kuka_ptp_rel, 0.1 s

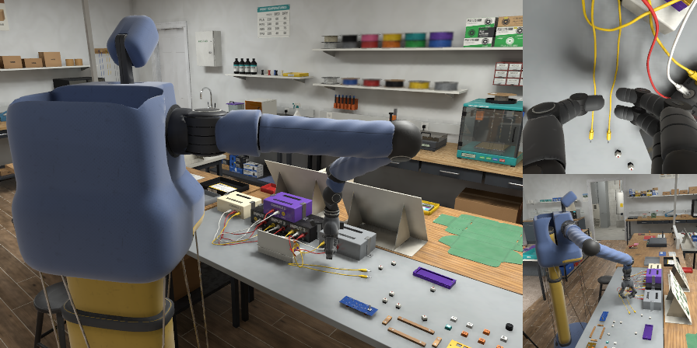R joints 88 86 -119 116 -62 -13 117, 465 -606 66, 0 0 -100, 100 -2 0, 15, tips 0 -20 158, 15 18 160, -15 18 160. Torso joints 906. Base. Camera -1071 -642 890, 93 19 -30, 20 -98 -1

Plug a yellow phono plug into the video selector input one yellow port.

PTP_REL {A1 -0.64, A2 0.88, A3 -0.05, A4 -0.37, A5 0.60, A6 -0.47, A7 -0.04}
GRIP(15.4)
SET_base({forward 0.1, left 0.1, turn_left 0.04})
